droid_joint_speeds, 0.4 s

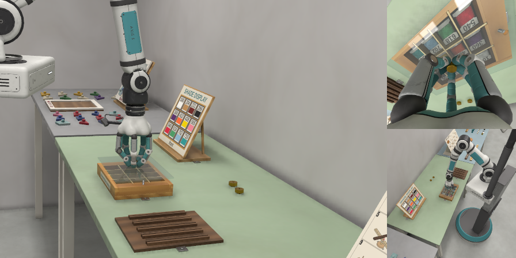R joints -25 44 125 -2 11 7, 416 167 932, 1 -1 -100, 94 35 1, 16, tips 0 -15 146, 15 -5 146, 10 13 147, -9 13 146, -15 -5 147. Torso joints 878. Base. Camera 515 -1425 1394, 5 98 -21, 100 -4 6

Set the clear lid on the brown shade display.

[0.00, 0.05, -0.02, -0.01, -0.03, 0.01, 0.99, 0.000, 0.000, 0.000, 0.000, 0.000, 0.000, 0.000, 0.000, 0.000, 0.000, 0.000, 0.000, 0.000, 0.000, 0.000, 0.000, 0.000, 0.000, 0.000]
